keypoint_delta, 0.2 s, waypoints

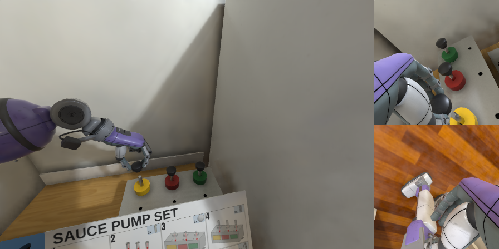R 187 860 -250, -28 50 82, -23 79 -57, 30, tips 15 25 124, 21 69 125, 4 69 126, -12 70 122. L -165 301 308, 1 100 0, -89 1 -45, 28, tips 15 -24 124, 24 -67 125, 6 -67 125, -11 -43 55. Base. Camera 1331, 0 45 89, 100 0 0

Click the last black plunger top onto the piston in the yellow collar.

R500500500501497502499504497t500500500i500500500r500500500 L500519499513500507487500494t502479494i498511497m500510497r500500500
